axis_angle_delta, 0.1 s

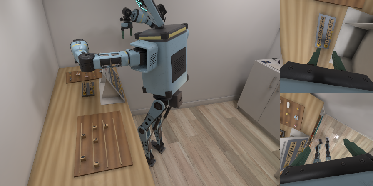R 480 -185 357, 0 0 -100, 0 -100 0, 110. L 473 356 210, -5 -5 -100, -66 -75 7, 40. Base. Camera -605 1150 849, 47 -68 -56, -81 -58 2

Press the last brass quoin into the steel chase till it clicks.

right position: 0.0 0.0 0.0
left position: -0.6 -0.3 4.3; rotation: -0.74 0.67 0.07 7.1
base: 0.0 0.0 0.0
